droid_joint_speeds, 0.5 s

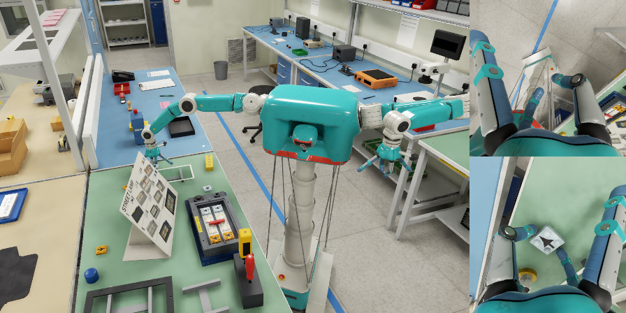R joints 41 90 -122 45 -9 49 86, 162 -817 15, -1 -1 -100, 93 37 -1, 48, tips 0 -31 123, 96 0 108, 0 31 123, -95 0 110. L joints 109 98 -92 134 -66 86 74, 301 339 311, -1 0 -100, 94 34 -1, 22, tips 0 18 123, 95 0 110, 0 -18 124, -96 0 108. Torso joints 530. Base. Camera 1511 197 1071, -79 -31 -53, -35 94 -3

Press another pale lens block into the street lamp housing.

[-0.01, -0.01, 0.00, -0.02, 0.01, 0.01, 0.01, 0.70, 0.000, 0.009, 0.001, 0.000, 0.000, 0.000, 0.000, -0.011, 0.000, 0.000, 0.000, 0.000, 0.00, 0.00, 0.00, 0.00, 0.00, 0.00, 0.00, 0.82, 0.000, 0.000, 0.000, 0.000, 0.000, 0.000, 0.000, 0.000, 0.000, 0.000, 0.000, 0.000, 0.000, 0.000, 0.000, 0.000]
